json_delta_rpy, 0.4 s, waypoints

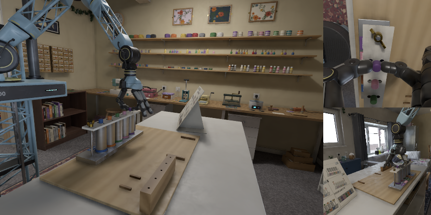R 523 332 162, 3 0 -100, 100 9 3, 12, tips 0 -19 157, 30 102 174, 0 16 159, -30 95 176. Base. Camera 1042 -391 369, -42 88 -21, 90 44 5

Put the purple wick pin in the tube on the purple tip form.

{"arm": {"position": {"x": -0.6, "y": -0.3, "z": -8.1}, "rotation": {"roll": 0.4, "pitch": -0.3, "yaw": -0.1}, "grip": 0.00, "thumb": {"thumb_x": 0.0, "thumb_y": 4.9, "thumb_z": -2.2}, "index": {"index_x": 0.0, "index_y": 4.5, "index_z": -3.2}, "middle": {"middle_x": 0.0, "middle_y": -8.0, "middle_z": -3.5}, "ring": {"ring_x": 0.0, "ring_y": -0.2, "ring_z": 0.1}}}
